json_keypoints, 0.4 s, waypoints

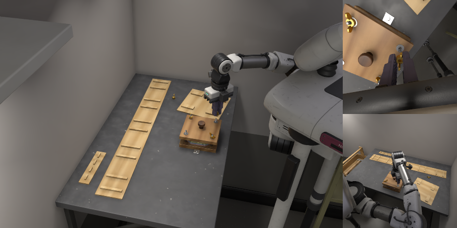R 544 26 111, 0 0 -100, -19 -98 0, 12. Base. Camera -222 960 987, 60 -53 -60, -66 -75 1
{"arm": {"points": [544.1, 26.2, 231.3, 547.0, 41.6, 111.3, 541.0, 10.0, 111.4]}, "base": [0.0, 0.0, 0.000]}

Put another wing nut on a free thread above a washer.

{"arm": {"points": [545.7, 26.6, 221.3, 547.3, 35.8, 101.2, 543.4, 15.8, 101.3]}, "base": [0.2, 0.0, 0.000]}
